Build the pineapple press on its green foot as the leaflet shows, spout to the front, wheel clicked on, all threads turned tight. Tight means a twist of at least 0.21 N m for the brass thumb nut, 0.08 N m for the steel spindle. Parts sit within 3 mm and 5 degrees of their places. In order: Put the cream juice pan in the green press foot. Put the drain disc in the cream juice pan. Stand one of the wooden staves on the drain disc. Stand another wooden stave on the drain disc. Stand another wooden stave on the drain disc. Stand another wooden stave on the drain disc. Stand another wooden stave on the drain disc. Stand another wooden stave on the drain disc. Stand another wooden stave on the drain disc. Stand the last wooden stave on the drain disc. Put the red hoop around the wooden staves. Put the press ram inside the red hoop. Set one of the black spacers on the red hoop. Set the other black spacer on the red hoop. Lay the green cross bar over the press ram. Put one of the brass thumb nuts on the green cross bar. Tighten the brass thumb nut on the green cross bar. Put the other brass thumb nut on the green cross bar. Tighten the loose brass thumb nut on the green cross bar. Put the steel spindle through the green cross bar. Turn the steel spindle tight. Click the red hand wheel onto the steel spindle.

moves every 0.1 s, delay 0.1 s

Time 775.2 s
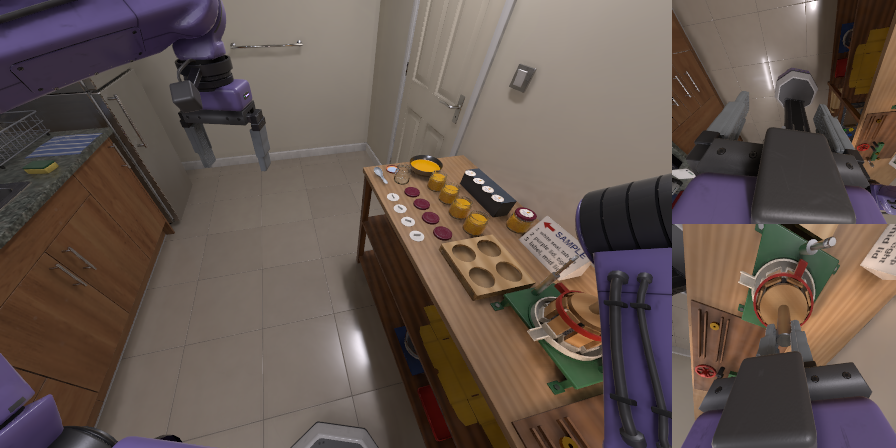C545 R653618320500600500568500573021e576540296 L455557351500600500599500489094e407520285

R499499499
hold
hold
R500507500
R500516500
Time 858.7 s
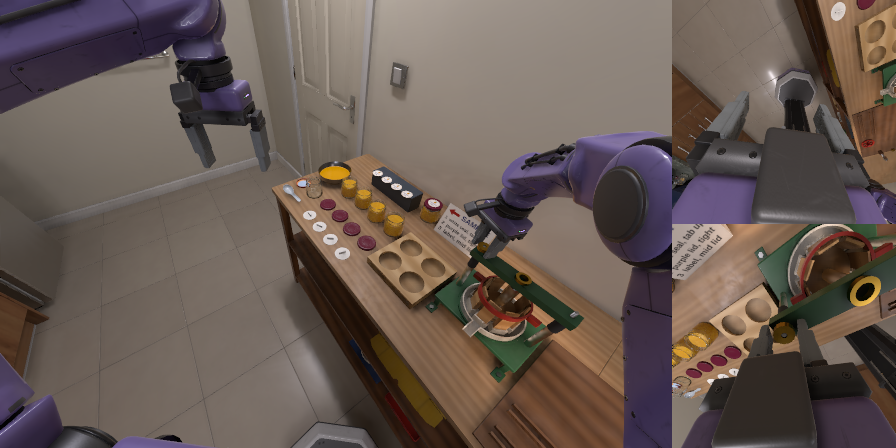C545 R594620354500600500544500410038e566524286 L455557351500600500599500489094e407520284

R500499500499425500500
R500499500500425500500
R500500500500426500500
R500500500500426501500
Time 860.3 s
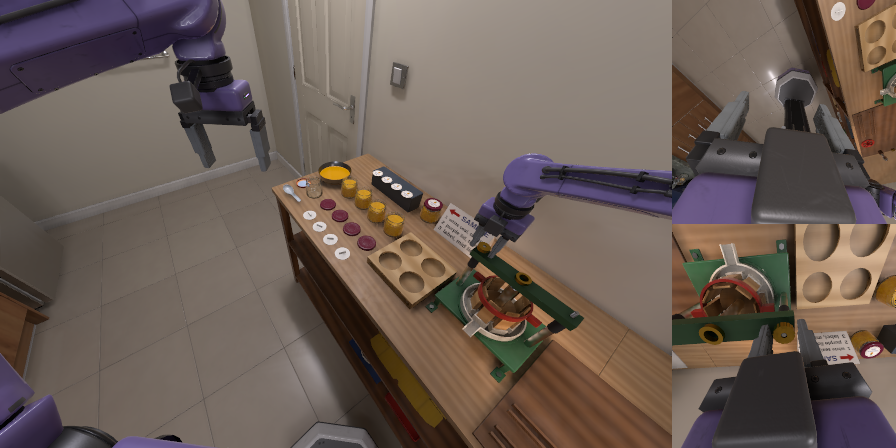C545 R594620354500600499421500561038e605535276 L455557351500600500599500489094e407520285

R500500500500451500500
R500500500500475500500
hold
hold
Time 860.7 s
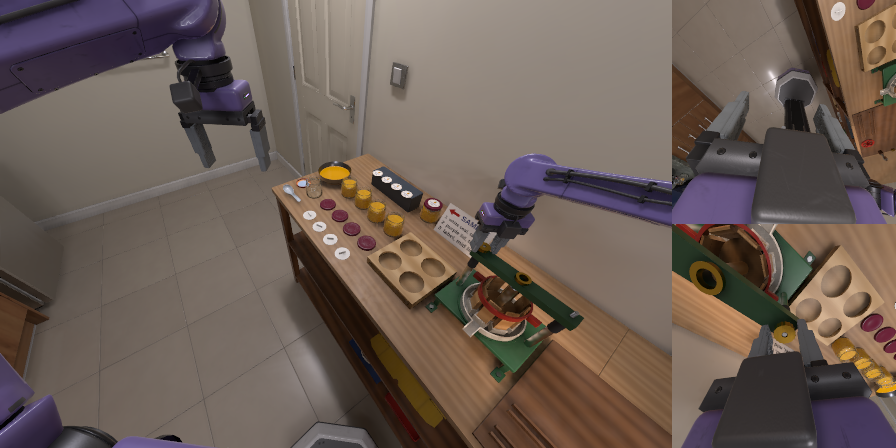C545 R594620354500600499401500512038e608538276 L455557351500600500599500489094e407520285

hold
R500500499500525500488
R500500499500550500500
R500500500500569499500
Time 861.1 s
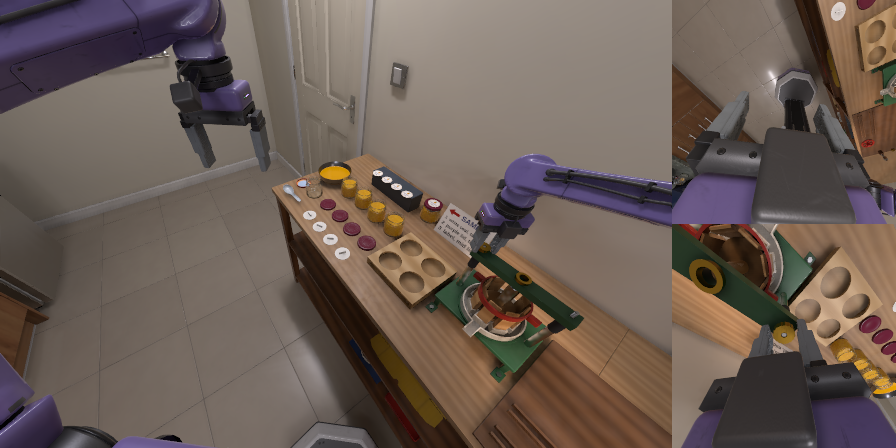C545 R594620354500600499403500525029e606536276 L455557351500600500599500489094e407520285

R500500500500574499500
R500500500500574499496
R500500500500575500500
R500500500500574500500e475485506
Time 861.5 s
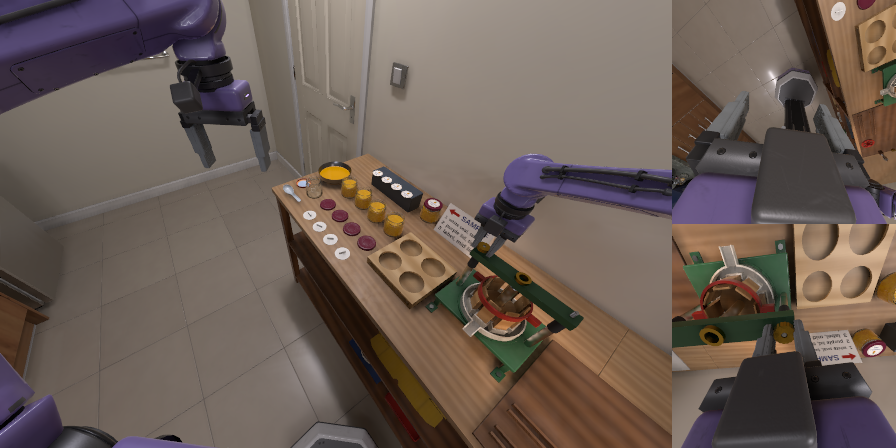C545 R594620354500600500457500590029e598529278 L455557351500600500599500489094e407520285

R500500500500574499500
R500500500499574499500
R500500500499574499500
R500500500500574500500
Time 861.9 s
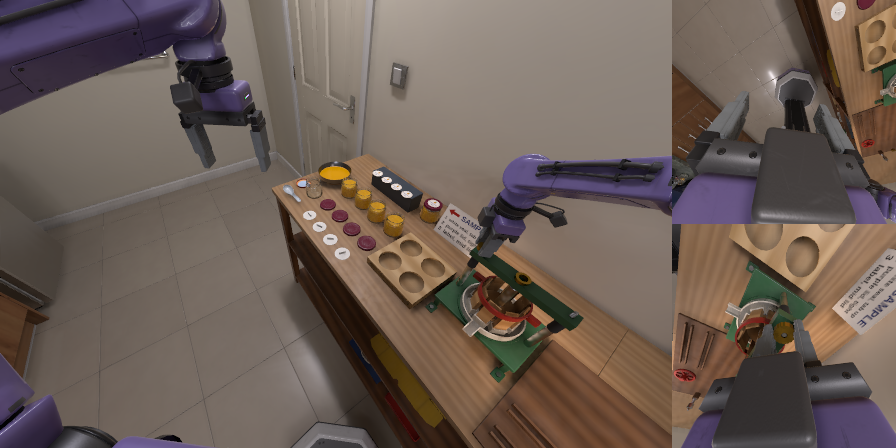C545 R594620354500600500544500590029e588525281 L455557351500600500599500489094e407520285

R500500500500574499500
R500500500500574499500
R500500500500575499500
R500500500500575499500
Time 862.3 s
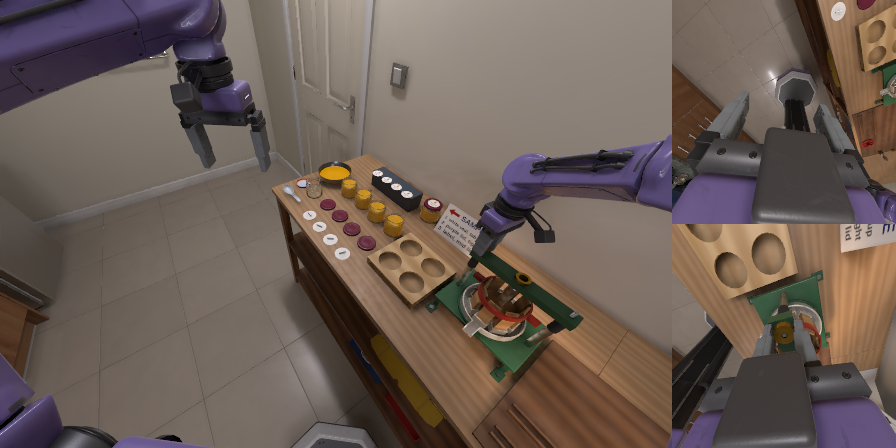C545 R594620354500600499595500532029e580523283 L455557351500600500599500489094e407520285

R500500500500574499500
R500500500500574499500
R500500500500574499500
R500500500500574499500
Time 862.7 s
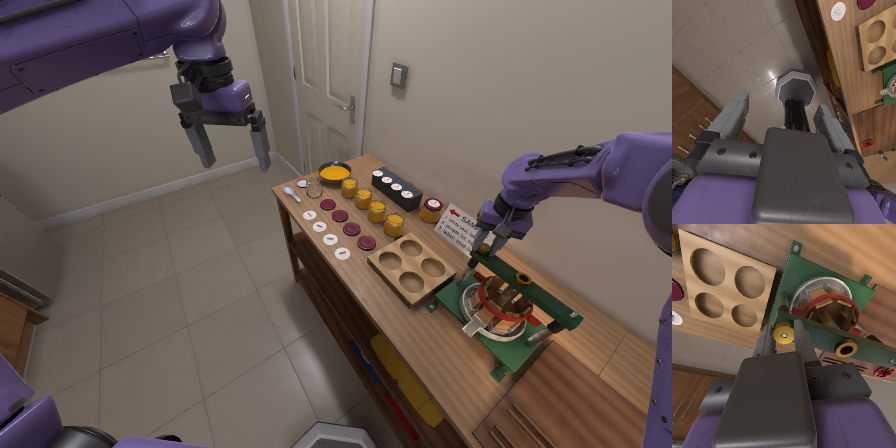C545 R594620354500600500577500437029e568523286 L455557351500600500599500489094e407520285

R500500500500574500500
R500500500500574500500
R500500500500574500500
R500500500500574499500
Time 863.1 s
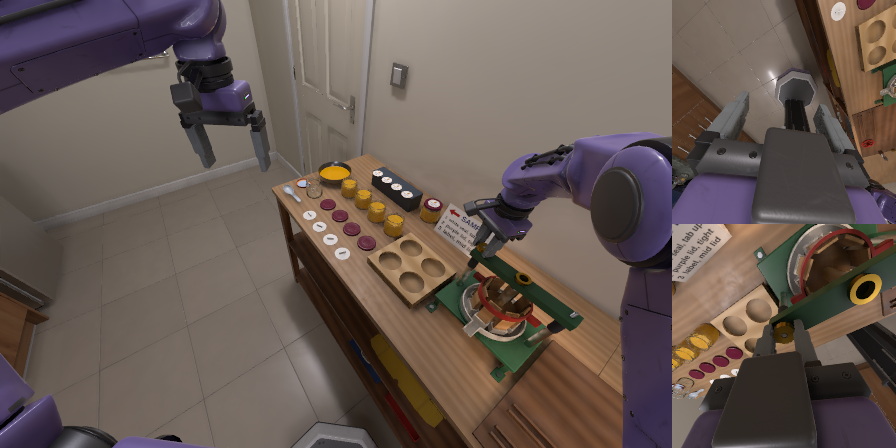C545 R594620354500600500510500401029e562525287 L455557351500600500599500489094e407520285

R500500500499566499500
R500500500500525499500e501500500
R500500500500477500510
R500500500500441501509
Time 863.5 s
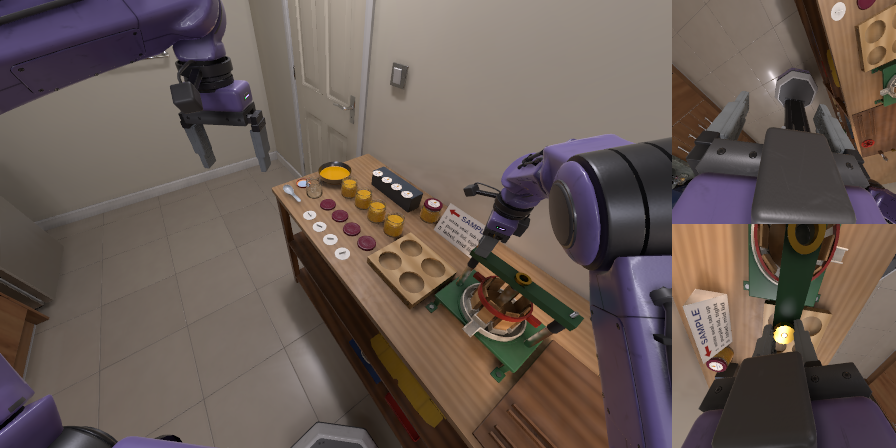C545 R594620354500600499440500420029e556527289 L455557351500600500599500489094e407520284

R501499500500428501500
R501499500500426500500
R500499500500426500500
R499500499500425500500
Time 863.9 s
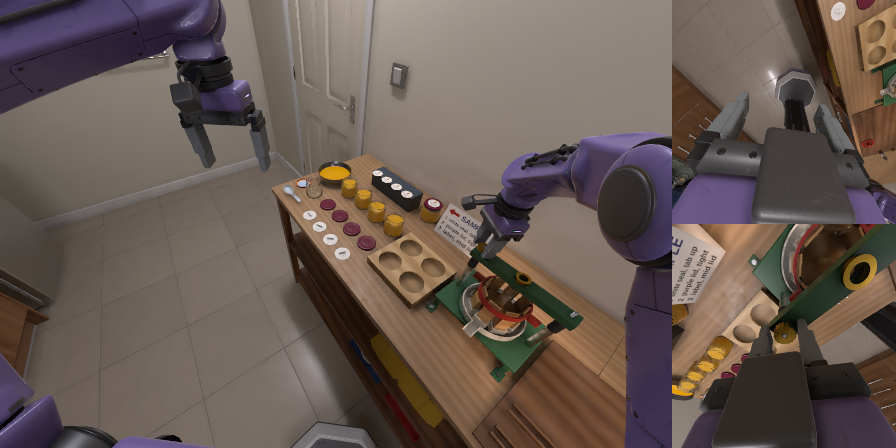C545 R594620354500600500512500401038e565524287 L455557351500600500599500489094e407520285

R499500499500425501500
R500500500500426501500
R501499500500426501500
R501499500500426500500
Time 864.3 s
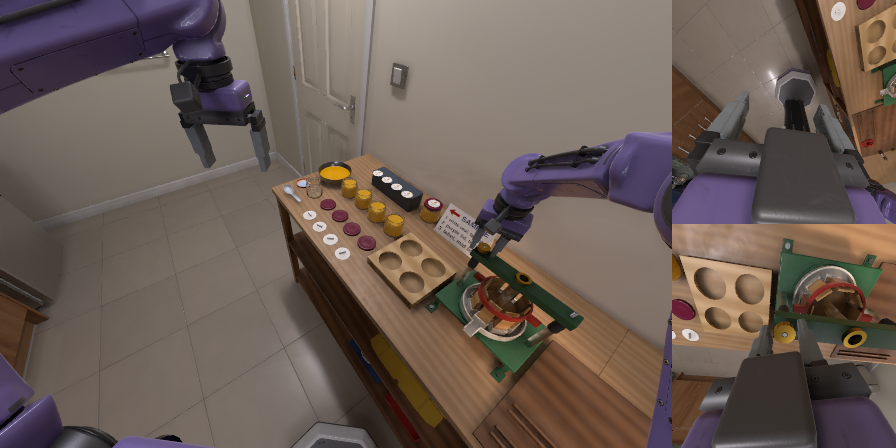C545 R594620354500600500591500458038e577523283 L455557351500600500599500489094e407520285

R500500500500426500500
R499500500500426500500
R499500500500426500500
R500500500500426500500
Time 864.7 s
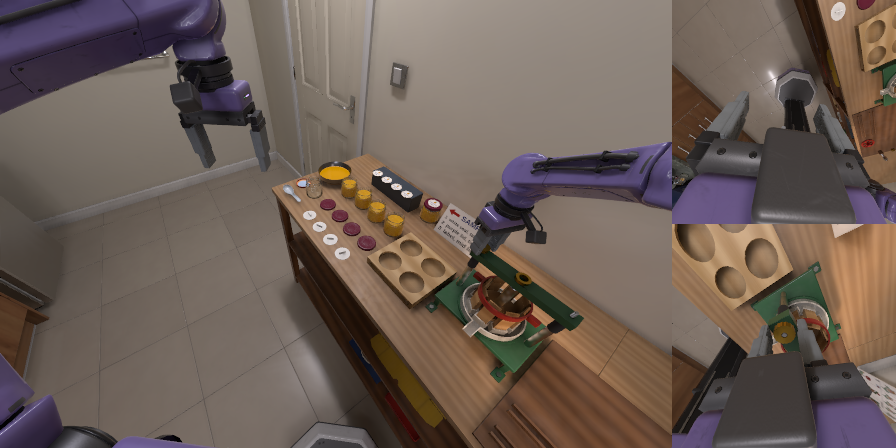C545 R594620354500600500594500534038e585524281 L455557351500600500599500489094e407520285

R501500500500426501500
R501500500500426501500
R500499500500426500500
R500500500500426500500
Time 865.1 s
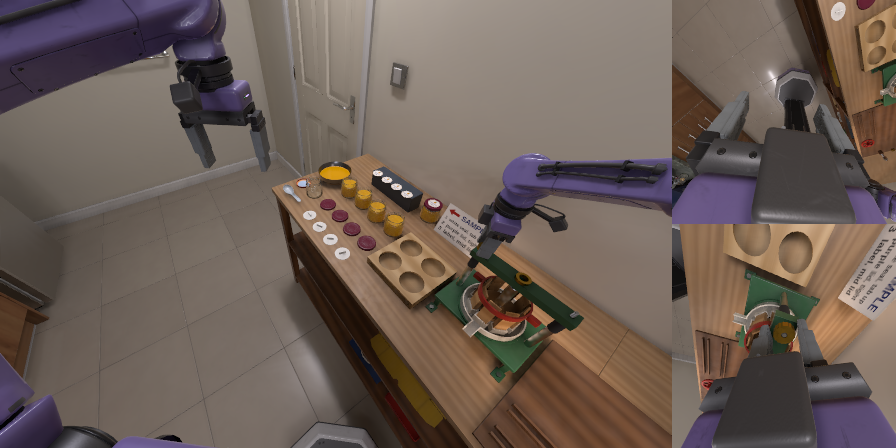C545 R594620354500600499532501595038e595528279 L455557351500600500599500489094e407520285

R499500499500426500500
R500500500500426501500
R500500500500426501500
R501500500500426500500
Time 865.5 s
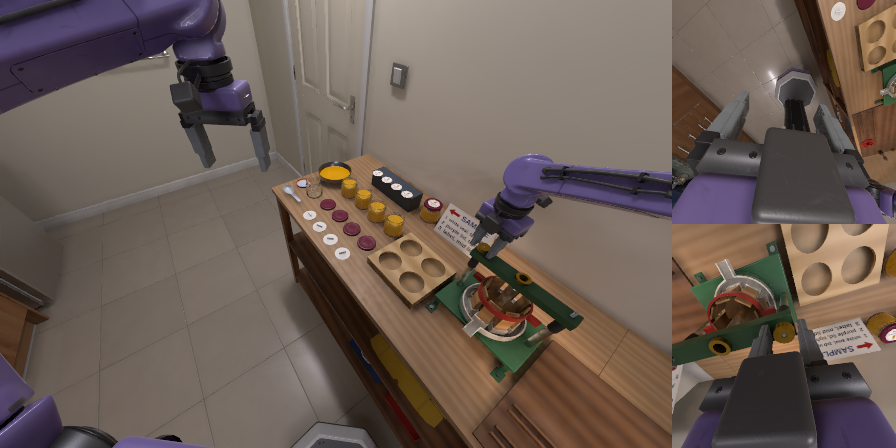C545 R594620354500600499437500577038e606535276 L455557351500600500599500489094e407520285

R500500500500430500500
R500499500500451500500
R499500500500475501500
hold
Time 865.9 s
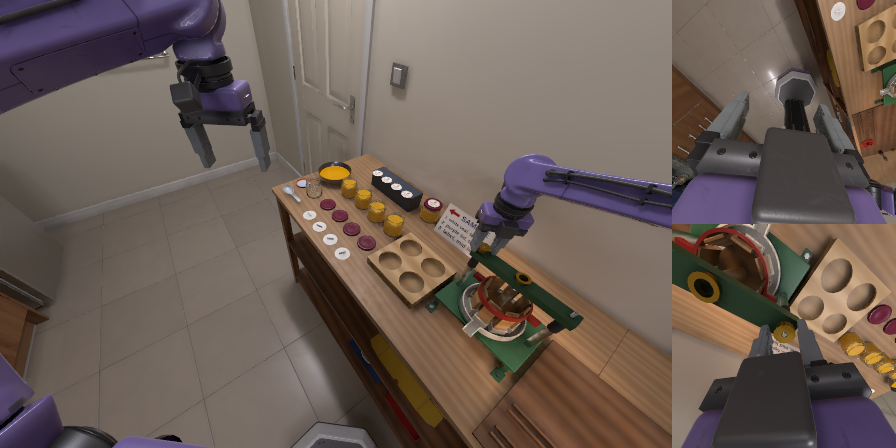C545 R594620354500600499401501514038e610540276 L455557351500600500599500489094e407520285

hold
R500500500
R500500500500504500488
R500500500500525500500e497496500
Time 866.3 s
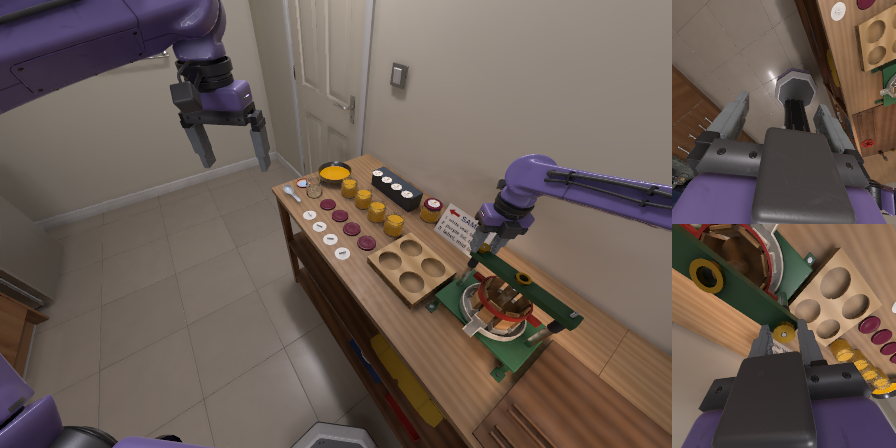C545 R594620354500600499401500511038e610540276 L455557351500600500599500489094e407520285

R500500500500549499500
R500500500500567499500
R500500500500573499496
R500500500500574499500
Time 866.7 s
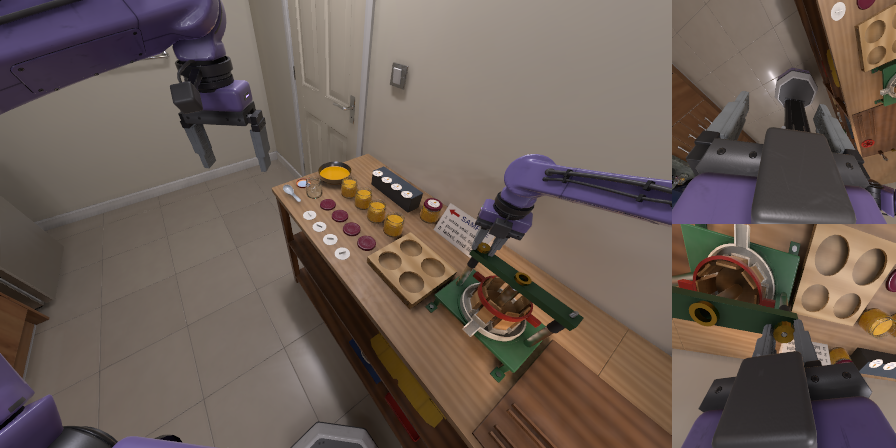C545 R594620354500600500422500563029e607537276 L455557351500600500599500489094e407520285

R500500500500571499500
R500500500500558500500
R500499500500542500500e488492502
R500499500500530500500
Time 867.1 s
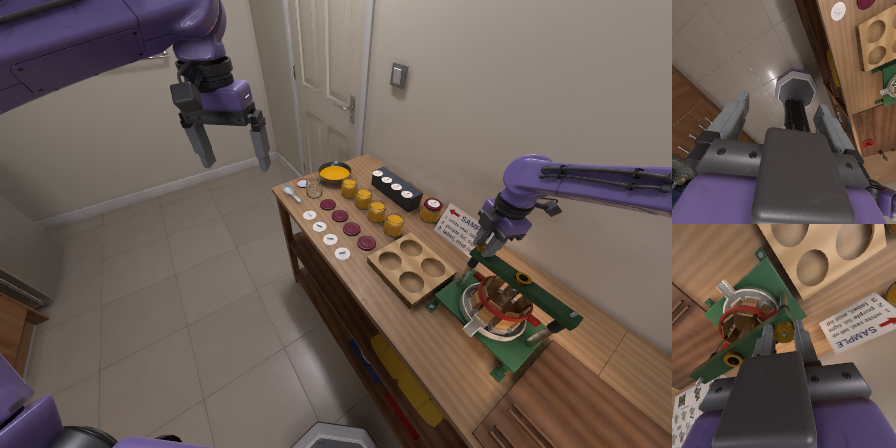C545 R594620354500600500491500600029e600530278 L455557351500600500599500489094e407520285

R500499500500525500500
R500499500500524500500
R500499500500527500500
R500500500500541499500
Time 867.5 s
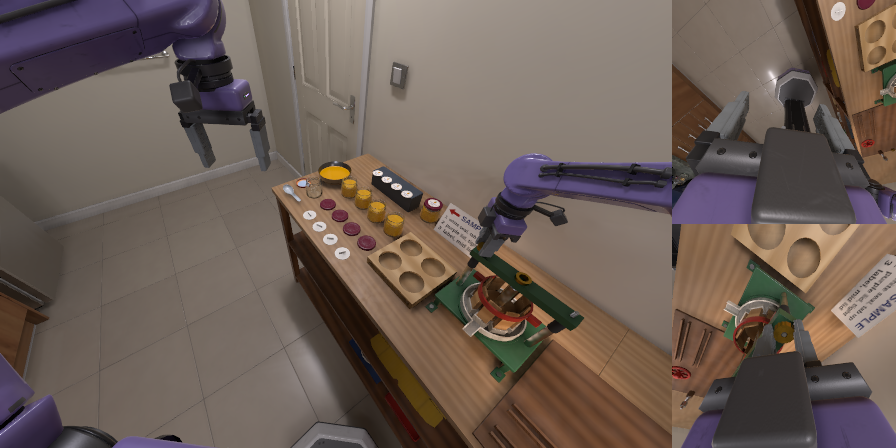C545 R594620354500600500523500597029e597528278 L455557351500600500599500489094e407520285

R500500500499557499500
R500500500499569499500
R500500500500570500500
R500500500500557500500
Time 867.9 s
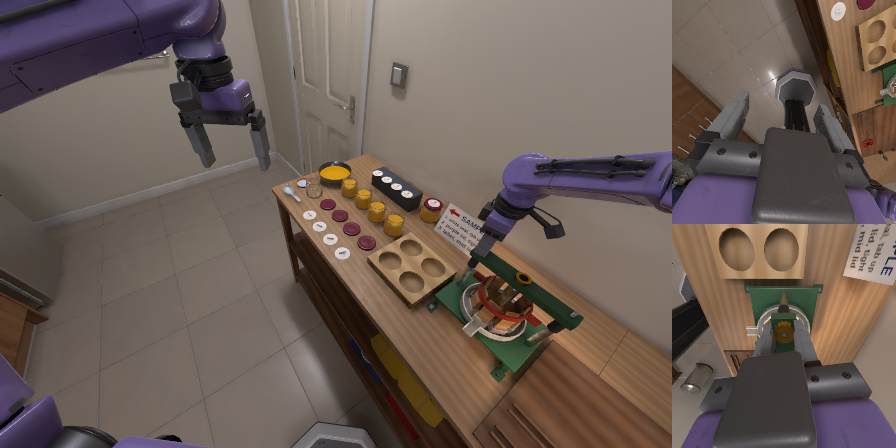C545 R594620354500600499579501562029e589525280 L455557351500600500599500489094e407520285

R500500500500542500500
R500500500500530499500
R500500500500525499500
R500500500500524499500
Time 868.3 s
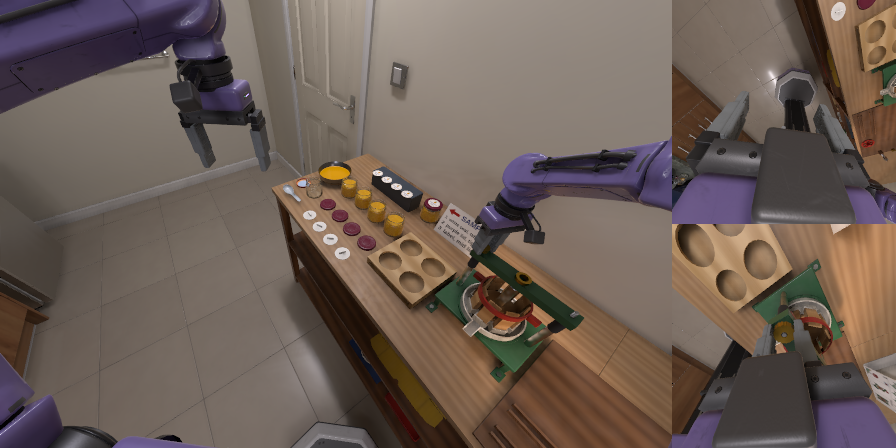C545 R594620354500600500599500514029e582523282 L455557351500600500599500489094e407520285

R500500500500527500500
R500500500500541500500
R500500500500557500500
R500500500500569499500
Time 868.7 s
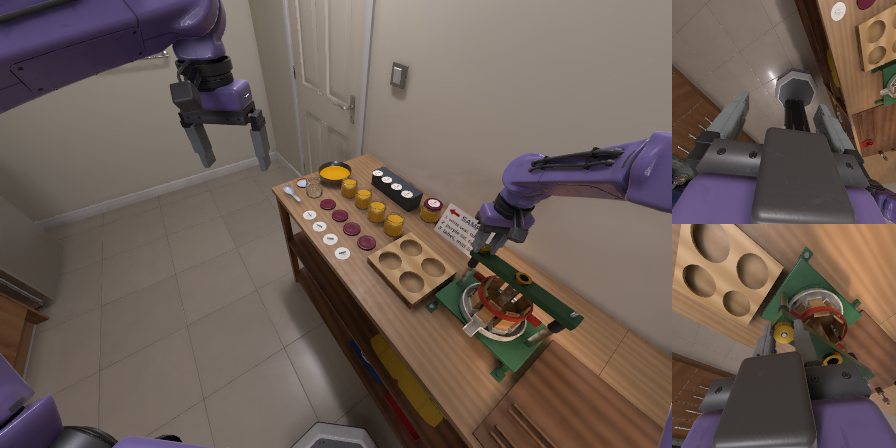C545 R594620354500600500594500465029e576523283 L455557351500600500599500489094e407520285

R500500500500573499500
R500500500500574499500
R500500500500571500500
R500500500500557500500
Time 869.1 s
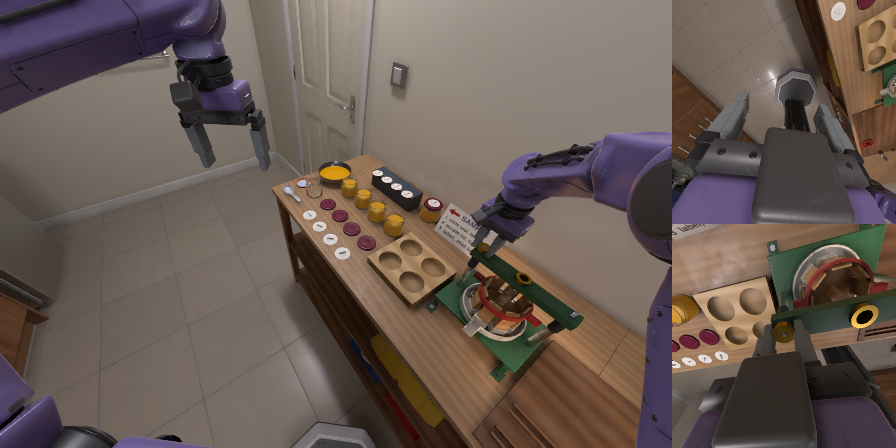C545 R594620354500600500543500410029e568523285 L455557351500600500599500489094e407520284

R500500500500498500500
hold
hold
hold
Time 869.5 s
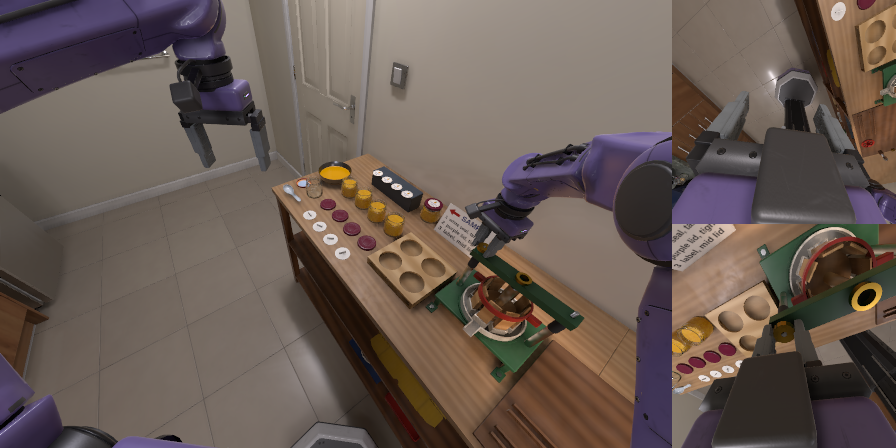C545 R594620354500600500534500406029e566524286 L455557351500600500599500489094e407520285

hold
R500500500500507500490
R500500500500514500500
R500500500500520500500
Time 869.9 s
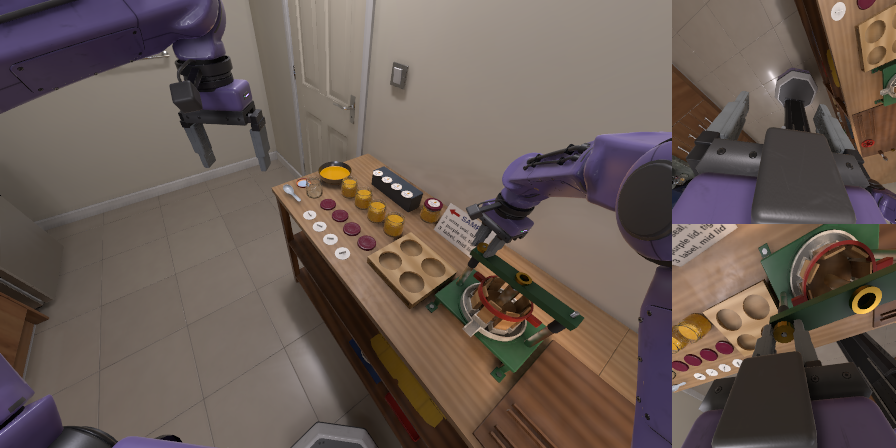C545 R594620354500600500530500404029e566524286 L455557351500600500599500489094e407520285

R500500500500521500500
R500500500500516500500
hold
hold
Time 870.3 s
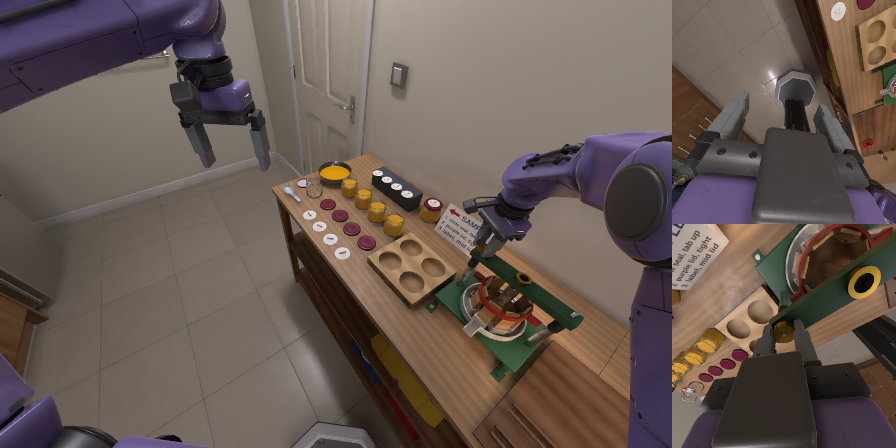C545 R594620354500600500512500401029e565524287 L455557351500600500599500489094e407520285

hold
R500500500500501500512
hold
hold
